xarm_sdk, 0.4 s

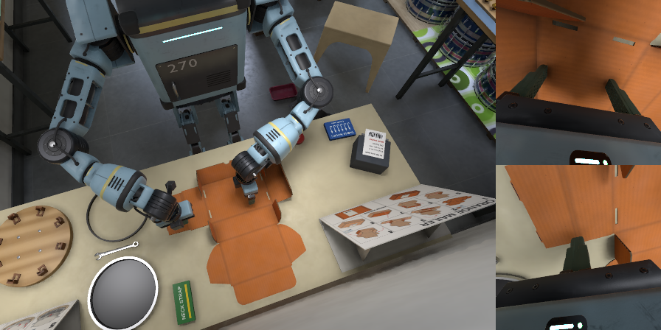R 498 -200 897, 1 11 -99, 1 99 11, 0. L 442 43 855, 0 0 -100, 100 -1 0, 100. Base. Camera 787 -59 1873, -39 12 -91, 32 95 -1
right.set_servo_cartesian([498.3, -200.4, 896.6, 173.5, 0.6, 179.6])
right.set_gripper_position(0)
left.set_servo_cartesian([441.7, 42.6, 854.7, 180.0, 0.1, 89.3])
left.set_gripper_position(774)
base.move(0.0, 0.0, 0.0)

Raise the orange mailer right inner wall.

right.set_servo_cartesian([451.4, -275.0, 875.2, 178.9, 0.3, 179.6])
left.set_servo_cartesian([441.2, 43.6, 839.9, 179.7, 0.0, 89.5])
left.set_gripper_position(770)
base.move(0.0, 0.1, 0.0)
